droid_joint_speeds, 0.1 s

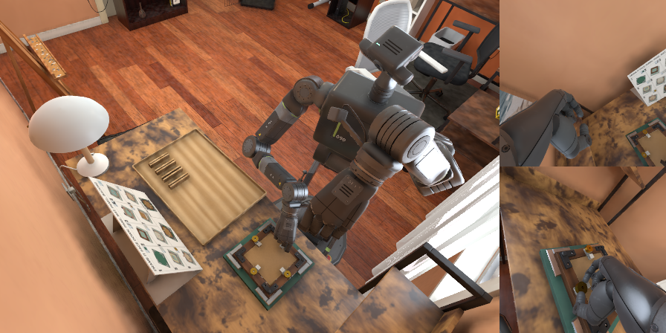R joints 26 22 -52 115 13 -80 36, 393 -23 57, 0 1 -100, 92 40 0, 10, tips 17 29 106, 18 64 108, 6 45 63, -10 41 57, -22 41 51. L joints 121 -1 -56 33 65 -98 18, 581 35 621, 0 0 -100, -97 25 0, 6, tips 17 -32 106, 18 -62 108, 6 -43 74, -10 -41 66, -22 -39 59. Torso joints 320. Base. Camera 893 35 1145, -53 -27 -81, -56 82 8

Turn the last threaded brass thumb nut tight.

[-0.21, -0.69, 0.04, -0.28, -1.21, -0.99, 1.16, 1.00, 0.000, 0.000, 0.000, 0.000, 0.015, 0.010, 0.000, 0.000, 0.000, 0.000, 0.000, 0.000, 0.000, 0.000, 0.000, 0.00, -0.01, 0.00, -0.03, 0.00, 0.01, -0.01, 0.94, 0.000, 0.000, 0.000, 0.000, 0.000, 0.000, 0.000, 0.000, 0.000, 0.000, 0.000, 0.000, 0.000, 0.000, 0.000, 0.000, 0.000, 0.000, 0.00]
